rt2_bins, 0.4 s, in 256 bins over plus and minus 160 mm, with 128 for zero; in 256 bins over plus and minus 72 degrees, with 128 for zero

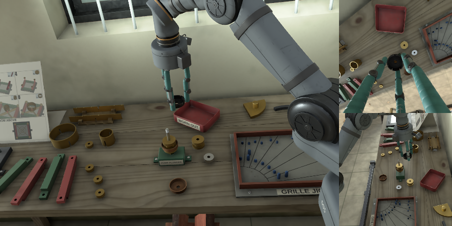R 471 -458 1020, 2 -3 -100, -97 -23 -1, 50. Camera 349 396 1626, 14 -79 -60, -99 -7 -13

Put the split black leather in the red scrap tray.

0 96 64 90 125 126 115 162
